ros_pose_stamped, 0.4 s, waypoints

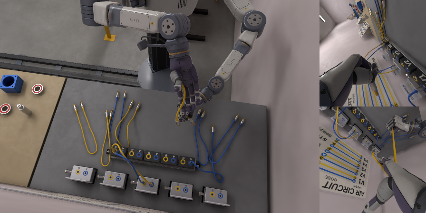R 727 -229 545, 96 -29 -3, 4 23 -97, 96, tips 15 -35 107, 21 129 108, 4 129 109, -12 130 105, -30 123 86. L 687 -181 192, 81 -52 -27, 55 84 2, 0, tips 35 -66 101, 21 -42 63, 5 -40 64, -10 -38 58, -21 -38 55. Base. Camera 962 -377 1184, -36 12 -92, 34 94 -1
right_pose: {position: {x: 0.7266, y: -0.2290, z: 0.5449}, orientation: {x: -0.357, y: 0.621, z: -0.506, w: 0.480}}
right_gripper: {position: 0.0960}
right_thumb: {thumb_x: 0.0146, thumb_y: -0.0352, thumb_z: 0.1069}
right_index: {index_x: 0.0210, index_y: 0.1287, index_z: 0.1077}
right_middle: {middle_x: 0.0042, middle_y: 0.1293, middle_z: 0.1092}
right_ring: {ring_x: -0.0122, ring_y: 0.1296, ring_z: 0.1050}
right_little: {little_x: -0.0300, little_y: 0.1233, little_z: 0.0856}
left_pose: {position: {x: 0.6871, y: -0.1809, z: 0.1924}, orientation: {x: 0.234, y: 0.761, z: -0.166, w: 0.581}}
left_gripper: {position: 0.0000}
left_thumb: {thumb_x: 0.0355, thumb_y: -0.0657, thumb_z: 0.1014}
left_index: {index_x: 0.0206, index_y: -0.0416, index_z: 0.0633}
left_middle: {middle_x: 0.0051, middle_y: -0.0404, middle_z: 0.0641}
left_ring: {ring_x: -0.0099, ring_y: -0.0380, ring_z: 0.0584}
left_little: {little_x: -0.0213, little_y: -0.0377, little_z: 0.0545}
base: {forward: 0.0000, left: 0.0000, turn_left: 0.000}

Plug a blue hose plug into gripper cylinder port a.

right_pose: {position: {x: 0.7248, y: -0.2285, z: 0.5529}, orientation: {x: -0.431, y: 0.606, z: -0.520, w: 0.421}}
right_thumb: {thumb_x: 0.0147, thumb_y: -0.0352, thumb_z: 0.1069}
right_middle: {middle_x: 0.0042, middle_y: 0.1293, middle_z: 0.1091}
right_little: {little_x: -0.0301, little_y: 0.1247, little_z: 0.0837}
left_pose: {position: {x: 0.6864, y: -0.1790, z: 0.1787}, orientation: {x: 0.234, y: 0.751, z: -0.171, w: 0.593}}
left_thumb: {thumb_x: 0.0335, thumb_y: -0.0617, thumb_z: 0.1044}
left_index: {index_x: 0.0226, index_y: -0.0427, index_z: 0.0650}
left_middle: {middle_x: 0.0046, middle_y: -0.0413, middle_z: 0.0647}
left_ring: {ring_x: -0.0100, ring_y: -0.0380, ring_z: 0.0584}
left_little: {little_x: -0.0209, little_y: -0.0373, little_z: 0.0550}
